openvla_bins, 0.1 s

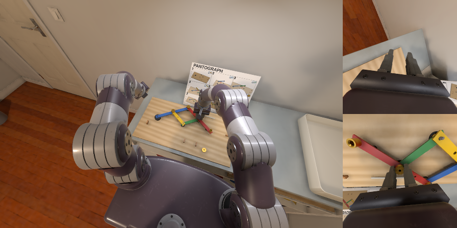R 183 21 918, 0 54 84, -98 -16 11, 23. L -180 -140 880, -5 -8 100, 72 -69 -3, 36. Base. Head 19 57. Camera 840, 0 -54 -84

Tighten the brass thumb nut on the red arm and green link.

128 128 129 127 150 163 1 128 128 128 128 128 128 97 128 128 128 128 128
